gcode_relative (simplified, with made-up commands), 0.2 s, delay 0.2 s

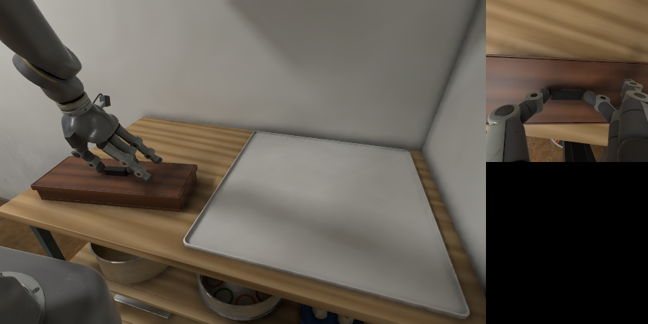R 506 194 80, 24 -4 -97, 8 -100 6, 64, tips 0 -44 175, 30 105 172, 0 42 178, -30 103 173. Base. Camera 15 -272 458, 82 21 -53, 24 -97 -2

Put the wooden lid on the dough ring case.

G91 G1 X-5.7 Y-2.5 Z27.1 A0.0 B0.0 C0.0 S75.5
M100 (thumb) 0.0 -4.8 0.0
M100 (index) 0.0 7.5 -6.2
M100 (middle) 0.0 5.4 0.0
M100 (ring) 0.0 2.6 -2.7
